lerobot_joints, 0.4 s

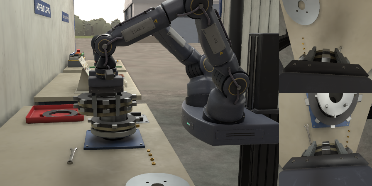R joints -29 58 9 63 -22 71 -49, 527 88 1024, -1 5 -100, -100 -4 1, 63. L joints 6 31 0 84 -18 64 -87, 518 292 1027, 0 -6 -100, 100 4 0, 62. Torso joints 571. Base. Camera 516 1374 1289, -10 -98 -18, -100 10 0
{"right_j1.pos": -28.7, "right_j2.pos": 57.7, "right_j3.pos": 8.7, "right_j4.pos": 62.8, "right_j5.pos": -22.4, "right_j6.pos": 71.3, "right_j7.pos": -48.6, "right_grip.pos": 57, "left_j1.pos": 6.5, "left_j2.pos": 31.1, "left_j3.pos": -0.1, "left_j4.pos": 83.9, "left_j5.pos": -18.3, "left_j6.pos": 64.2, "left_j7.pos": -86.5, "left_grip.pos": 57, "t1.pos": 571.2, "forward.pos": 0.0, "left.pos": 0.0, "turn_left.pos": 0.0}

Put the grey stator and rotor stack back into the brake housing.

{"right_j1.pos": -20.6, "right_j2.pos": 46.5, "right_j3.pos": 9.8, "right_j4.pos": 78.0, "right_j5.pos": -20.8, "right_j6.pos": 64.1, "right_j7.pos": -53.1, "right_grip.pos": 57, "left_j1.pos": -3.1, "left_j2.pos": 31.6, "left_j3.pos": 3.0, "left_j4.pos": 89.6, "left_j5.pos": -16.7, "left_j6.pos": 60.8, "left_j7.pos": -74.6, "left_grip.pos": 57, "t1.pos": 571.9, "forward.pos": 0.0, "left.pos": 0.1, "turn_left.pos": 0.0}
